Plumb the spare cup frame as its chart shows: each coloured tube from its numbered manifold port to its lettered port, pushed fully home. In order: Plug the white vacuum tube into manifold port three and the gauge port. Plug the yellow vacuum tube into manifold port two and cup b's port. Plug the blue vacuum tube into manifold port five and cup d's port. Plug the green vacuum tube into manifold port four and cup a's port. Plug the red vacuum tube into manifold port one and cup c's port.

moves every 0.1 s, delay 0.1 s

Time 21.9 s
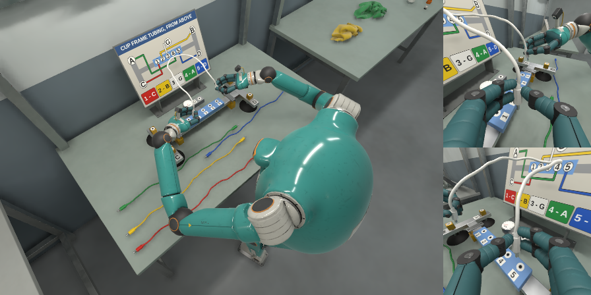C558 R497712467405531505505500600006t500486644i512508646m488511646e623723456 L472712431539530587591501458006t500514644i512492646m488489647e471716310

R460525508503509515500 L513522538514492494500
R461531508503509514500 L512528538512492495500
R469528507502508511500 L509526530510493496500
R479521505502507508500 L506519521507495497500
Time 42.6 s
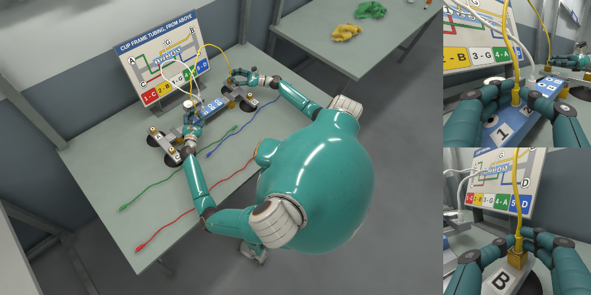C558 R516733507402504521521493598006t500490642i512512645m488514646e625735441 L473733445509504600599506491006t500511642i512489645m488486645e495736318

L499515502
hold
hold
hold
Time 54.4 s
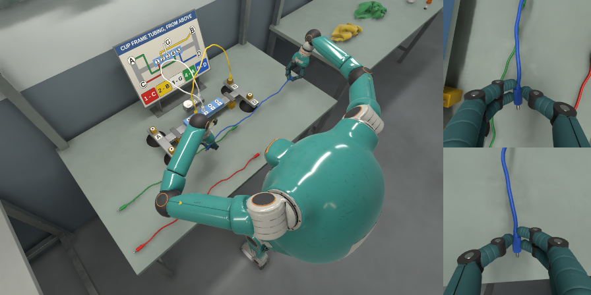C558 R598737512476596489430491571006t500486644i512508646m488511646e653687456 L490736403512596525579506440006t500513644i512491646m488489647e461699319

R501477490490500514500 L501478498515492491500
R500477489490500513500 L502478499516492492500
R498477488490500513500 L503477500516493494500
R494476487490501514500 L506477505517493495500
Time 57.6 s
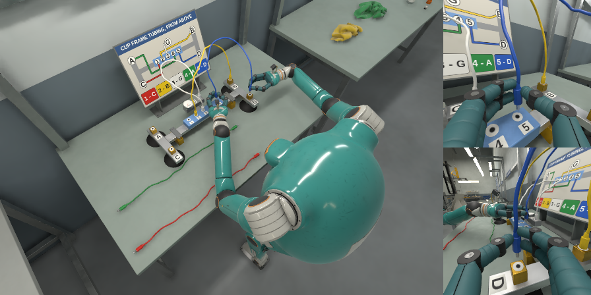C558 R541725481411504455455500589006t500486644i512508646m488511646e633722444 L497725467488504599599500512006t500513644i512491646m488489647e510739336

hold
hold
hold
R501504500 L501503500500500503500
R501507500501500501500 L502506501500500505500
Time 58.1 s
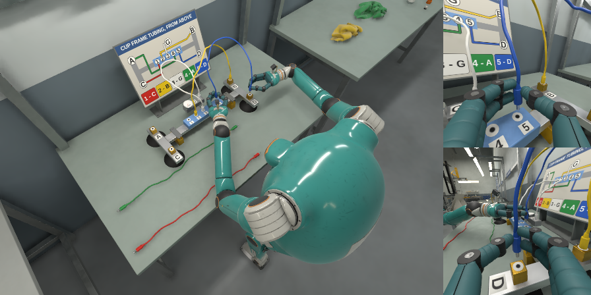C558 R541725481411504455455500589006t500486644i512508646m488511646e633722444 L497725467488504599599500512006t500513644i512491646m488489647e510739336

R501509500 L502508501499500505500
R501508501 L501507501499500505500
L500504501500500504500
R500501500 L500501500
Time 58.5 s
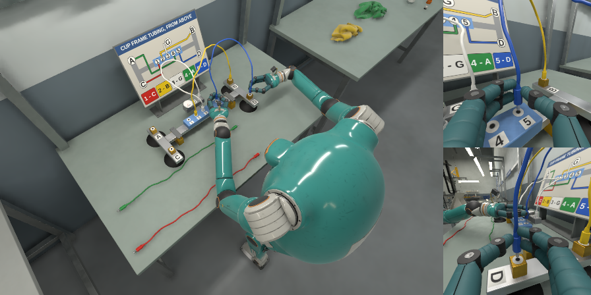C558 R542728481411503455455499589006t500486644i512508646m488511646e632722443 L498728468487504599599508512006t500513644i512491646m488489647e511739335

hold
hold
hold
hold
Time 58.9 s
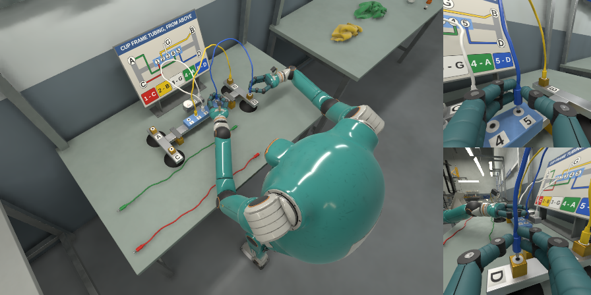C558 R541728481411503455455499589006t500486644i512508646m488511646e632722443 L498728468487503599599509512006t500513644i512491646m488489647e511739335

hold
hold
hold
hold
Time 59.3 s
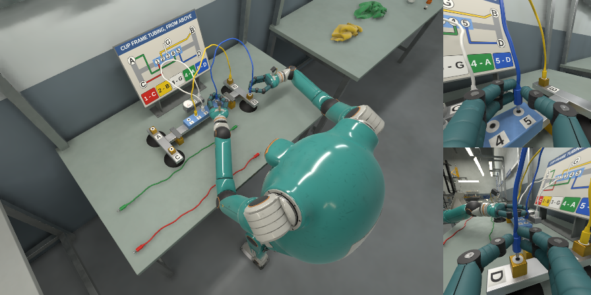C558 R541728481411503455455499589006t500486644i512508646m488511646e632722443 L498728468487503599599509512006t500513644i512491646m488489647e511739335

hold
hold
hold
R500502500 L500502500500500499500
R500503501 L500504501
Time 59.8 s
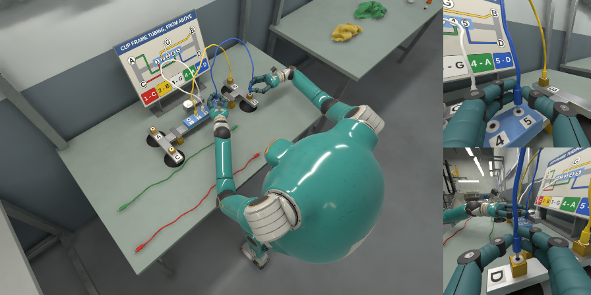C558 R541728481411503455455499589006t500486644i512508646m488511646e632722443 L498728468487503599599509512006t500513644i512491646m488489647e511739335

R500504500 L500505501
R500505500 L500505500
R500507500 L500506500
R500507500 L500508500
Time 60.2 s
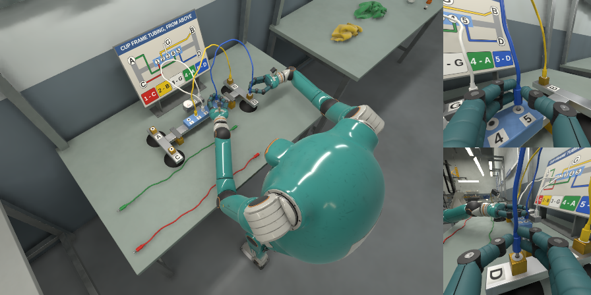C558 R542730481411503455455499589006t500486644i512508646m488511646e632723443 L498730468488503599599508512006t500513644i512491646m488489647e511739335

hold
hold
hold
hold
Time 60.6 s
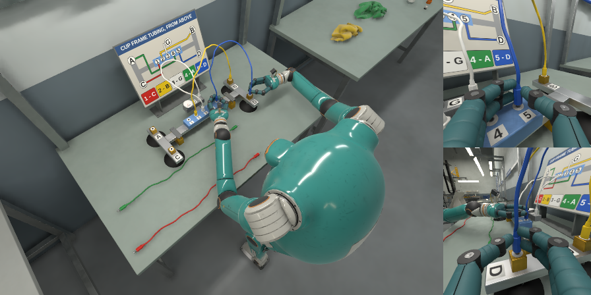C558 R542731481411503455455499589006t500486644i512508646m488511646e631723443 L498731468488503599599508512006t500513644i512491646m488489647e512740335

hold
R499506500501500499500 L500507501498500500500
R499510500501500498500e501498501 L500511501
R499513500 L499515501497500499500
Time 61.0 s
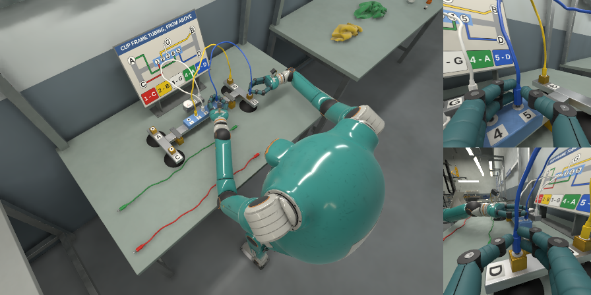C558 R542731481411503455455498589006t500486644i512508646m488511646e631723443 L498731468488503599599508512006t500513644i512491646m488489647e512740335

R500516500500500498500 L499517501
R499517500 L499519501
R499515500 L499519502
R499515500500500497500
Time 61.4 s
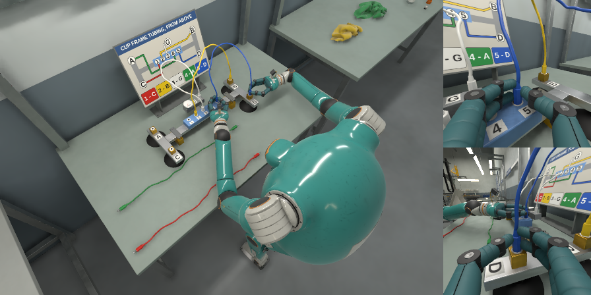C558 R542733481411504455455498589006t500486644i512508646m488511646e630722443 L498733468488503599599508512006t500513644i512491646m488489647e512739335

R499515500 L498516502
hold
hold
R499515500
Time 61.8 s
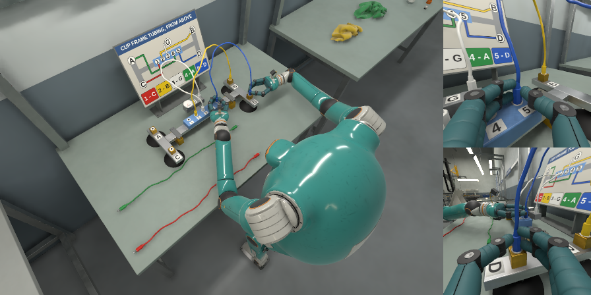C558 R542733481411504455455498589006t500487644i512508646m488511646e630722444 L498733468488502599599508512006t500513644i512491646m488488647e512739335

hold
hold
hold
hold
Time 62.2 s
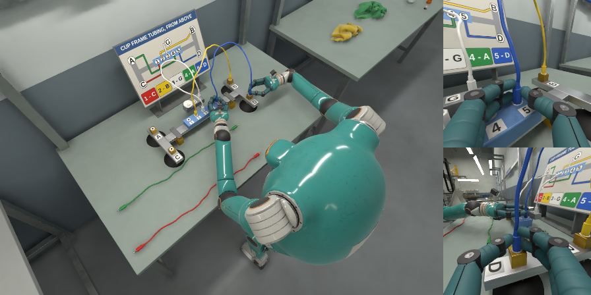C558 R542733481411504455455498589006t500487644i512508646m488511646e630722444 L498733468488502599599508512006t500513644i512491646m488488647e512740335

hold
hold
R499507500500500498500 L498508502497500500500
R499501500499500500500t500527485i500478488m500478489 L498502502498500500500i500521489
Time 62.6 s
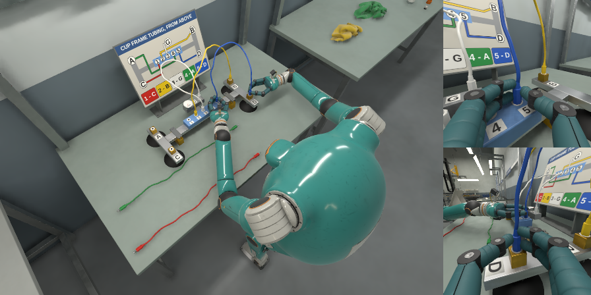C558 R542733481411504455455498589006t500487644i512508646m488511646e630722444 L498733468488503599599508512006t500513644i512491646m488489647e512740335

R499500500t500520490i500486492m500485493 L498501503t500480490i500514493m500518492
Rt500505498i500500498m500498498 L498501502t500495497i500500498m500503497
Rt500494501i500510500m500508500 Lt500507501i500491500m500493499
R499500500t500492501i500511500m500509500 Lt500508501i500490500m500491499
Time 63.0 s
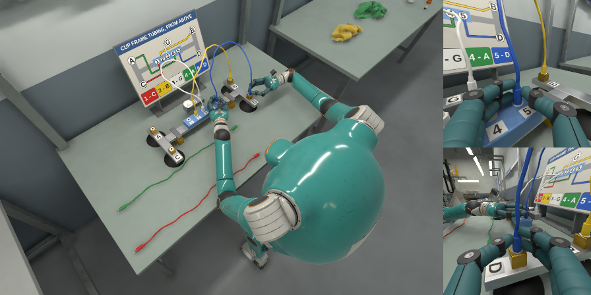C558 R542733481411503455455498589008t500486644i512510646m488513646e631723443 L498733468488504599599508512008t500514644i512489646m488488647e511740335

Rt500492501i500511501m500508501 Lt500509501i500490501m500491500
Ri500505501m500504501 L500503500500500499500t500505501i500495501m500495501
Rt500499500m500501500 L501503500t500501500m500499500
R501503500 L501503499m500501500
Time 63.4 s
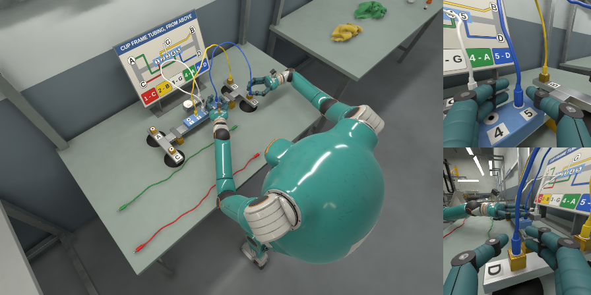C558 R541732482411503455455498589025t500478645i512520647m488521647e631723443 L498732468488504599599508512026t500522645i512479646m488479646e511739335

R505501502 L501500494i500501500m500501500e498502494
R511497505 L502497487t500499500e497504488
R520493509 L503494479e497508481
R525490511500500499500 L504491473499500500500e497509477
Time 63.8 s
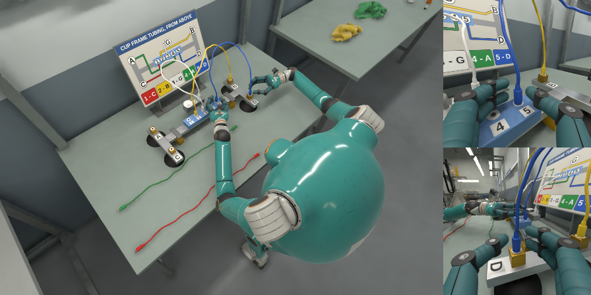C558 R545730483411503455455498589025t500478645i512520647m488520646e632722444 L498730464488504599599508512024t500521645i512480647m488480646e510740333

R520492509502499496500 L502491476492498501500e494505483
R512492505504498494500 L499490482486497501500e489498495
R508494502504498492500 L496493484482496501500e486494501
R508494500505498492500 L493495482481496501500
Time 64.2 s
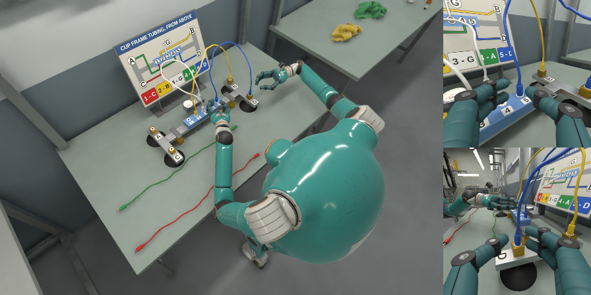C558 R552726486412511454454497589025t500479645i512520647m488520646e637717446 L498726455484517597598511514024t500521645i512480647m488480646e508742326

R508493498506498492500 L489494479482497501500
R508494497506498492500 L485497477481497500500
R507494495506498491500 L480497474481498499500
R506494493507499491500 L475498470481499498500
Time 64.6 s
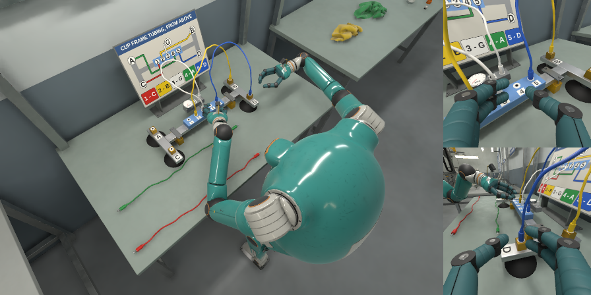C558 R556723486415525453451495587025t500479645i512520647m488520646e642713448 L493724445479543588598516516024t500521645i512480647m488480646e500738328

R505494491507499491500 L470499465482501498500
R504494489507499491500 L466499463484503497500e467482486
R502495488507499491500 L463501463486504497500
R500496487506499491500 L462502463488506496500
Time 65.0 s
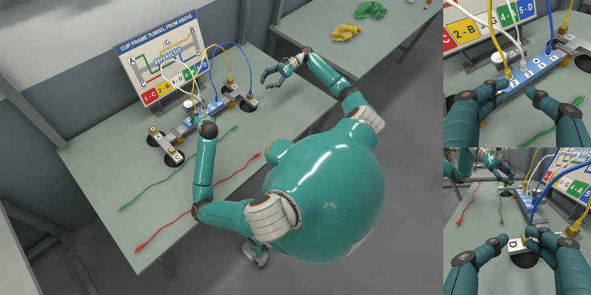C558 R558721482420542456449492586025t500479645i512520647m488520646e649708449 L479723429483564575598515510024t500521645i512480647m488480646e487731325

R498498487505499492500 L463503462489507496500
R497499486505499493500 L463503462491508496500
R495500485504500493500 L462504463492509496500
R494500486503500492500 L462504463493509496500
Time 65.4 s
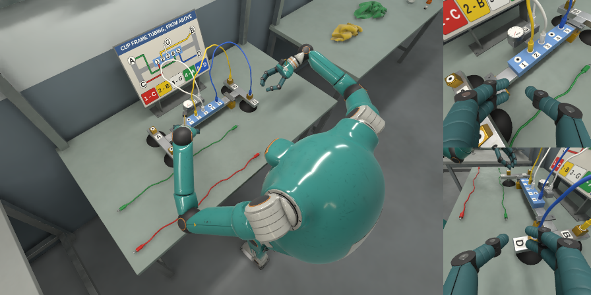C558 R557720476426554459447491584025t500479645i512520647m488520646e653705449 L463724412495575566599510497024t500521645i512480647m488480646e477725314

R493502485502500492500 L462505462494509496500
R491502486502500492500 L463506463494509496500
R489504485501499492500 L463505463494509497500
R488504485501499492500e492492507 L463505462495509498500
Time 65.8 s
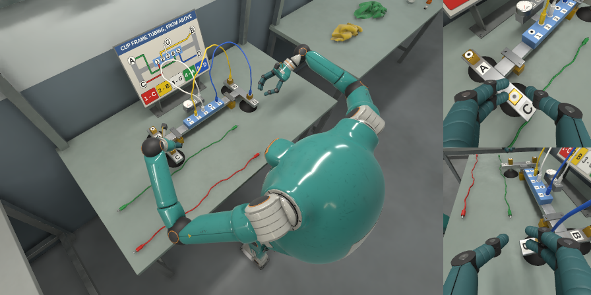C558 R554720469434564462446495584025t500479645i512520647m488520646e653702450 L447726396508580559598503482024t500521645i512480647m488480646e470719303

R487506485500500491500 L463506462495508498500
R486506485499500491500 L463506462495508499500
R484507484499499491500 L464506462495508500500
R483509484499499490500 L465507461495508500500
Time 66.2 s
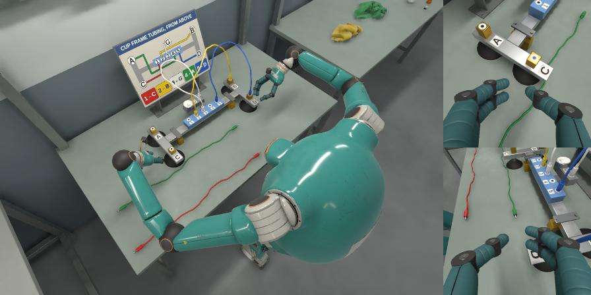C558 R548723463443572461445502584025t500479645i512520647m488520646e649699453 L431729378517584552595499469024t500521645i512480647m488480646e465712296

R481510484499498490500 L465507461494508501500
R480511484499498490500 L465507461494508502500
R478512484500497489500 L466508461494508503500
R476514484502497489500 L467509460494508505500
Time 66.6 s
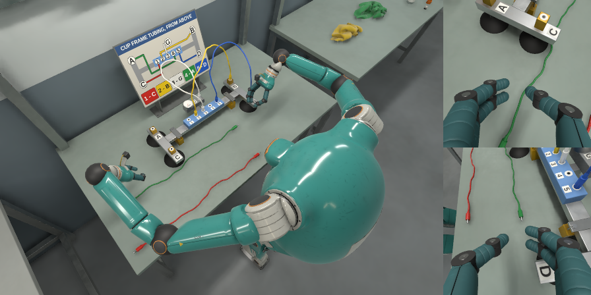C558 R540728455456580459444511582025t500479645i512520647m488520646e637699456 L417732361522588542591497458024t500521645i512480647m488480646e461703292

R474516483504496489500 L468510460493510506500
R473518482506495489500 L470512461492512506500
R472519483509494490500 L473512465492513507500
R474519485512493491500 L478513470492514508500
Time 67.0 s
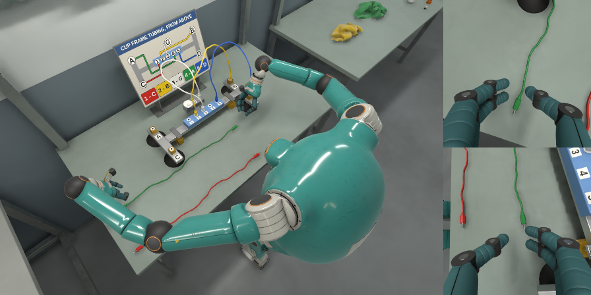C558 R529735448473589463441515579025t500479645i512520647m488520646e620699458 L403736344521593530583499444024t500521645i512480647m488480646e458694293

R479518487515493493500 L485514478492515507500
R484515490516494495500 L491514486493515507500
R490511493513496497500 L497511493495513506500
R495507496510497498500 L500508498496510504500
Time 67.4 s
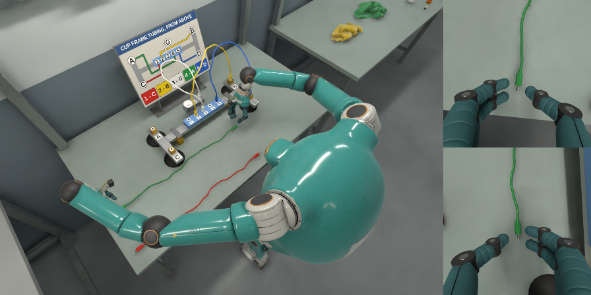C558 R521742443484597481434504575025t500479645i512520647m488520646e606698456 L397742335516597516569500427024t500521645i512480647m488480646e456691295

hold
R500501500 L501502501
R500501500500500500500
hold
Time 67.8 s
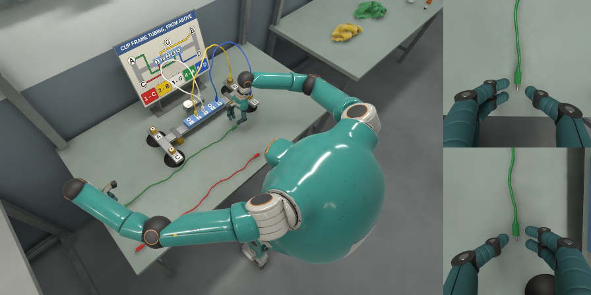C558 R520744443486598487433500574025t500479645i512520647m488520646e603697456 L398744334515598512564500423024t500521645i512480647m488480646e457691295

R500501499501500500500 L501501501499500501500
R498507497504500497500 L505506504497500505500
R496514494508500493500 L510512507495500509500
R494516492510500492500 L512515508494499510500
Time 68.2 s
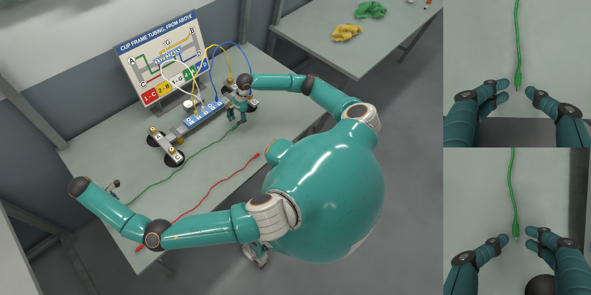C558 R520746442489599491433499574025t500479645i512520647m488520646e602697455 L399746336510599509564501423024t500521645i512480647m488480646e457693293

R494515493510501493500 L511515508494499510500
R497516496507501495500 L507515505496500507500
R499516499504500496500 L503515502498500504500
R500516500502500498500 L501515500499500502500
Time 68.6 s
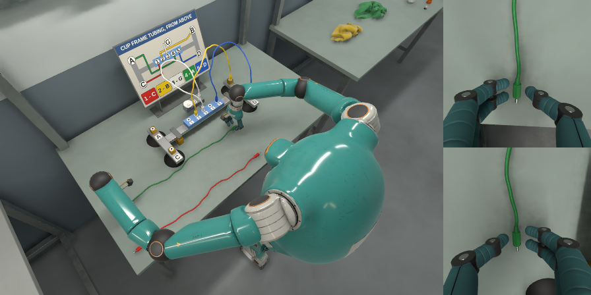C558 R518753440498600504433496574025t500479645i512520647m488520646e594698452 L402752338497600502565503424024t500521645i512480647m488480646e460699288

R500514500 L500514500
L500509500
R501507500t500500501
Rt500501500i500497499m500499500
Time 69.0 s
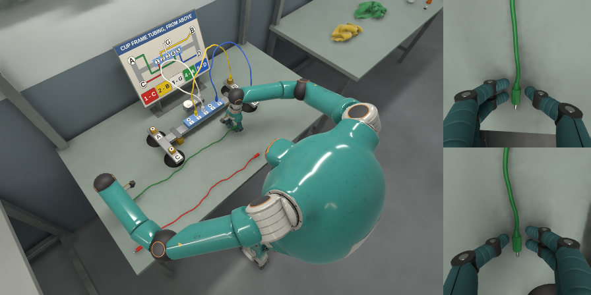C558 R518756440499600505433496574024t500479645i512521647m488520646e593700451 L402756338496600501564504424023t500520645i512480647m488480646e461701288

R500506500t500504499i500495498m500496499 Lt500501501
Rt500506499i500493498m500494499
R499504500t500505499 L499503501
R498503501t500508498i500494498m500495498 L499503502500499500500t500498501i500504500m500504500
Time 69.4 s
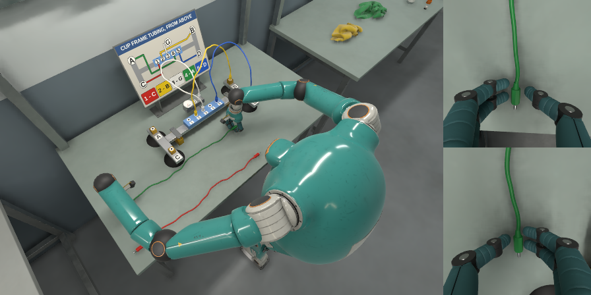C558 R519756439500600504433497574016t500483644i512516645m488516646e593700451 L402756338496600500564503424022t500520645i512480647m488480646e461701288

Rt500516494i500487496m500488496 Lt500497501i500505500m500505500
R499502501t500524488i500481492m500481492 L499503501i500505500
Ri500482493m500481492 Lt500495500i500505500m500505500
Rt500521489i500482492m500481492 L499504501501500501500t500495500i500505500m500505500
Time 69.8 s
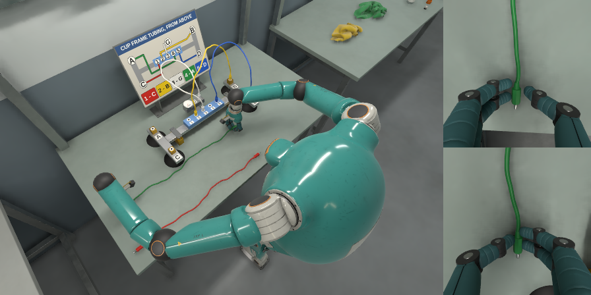C558 R518756440499600505433496574007t500489642i512511644m488513645e592700451 L402755338496600500565502424017t500519646i512485647m488484646e461701288

Rt500521489 Lt500495500i500505500m500505500
Ri500482492 Lt500495500i500505500m500505500
Rt500522488m500480491 Lt500501500i500505500m500500499
Lt500498499i500501499m500502499
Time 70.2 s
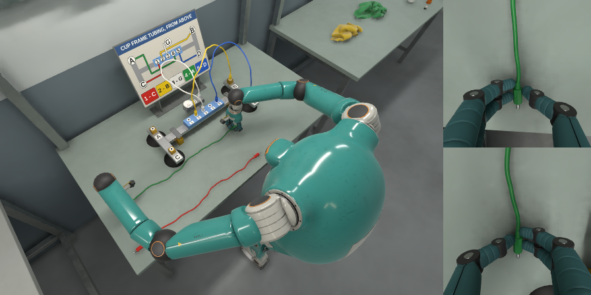C558 R518756440499600505433496574006t500489642i512511644m488513645e592700451 L402755338496600500565503424010t500516646i512490647m488488647e461701288

Lt500487495i500509496m500511496
Lt500475488i500517491m500519492
Lt500469483i500523488m500524488
R500501500 L500502501
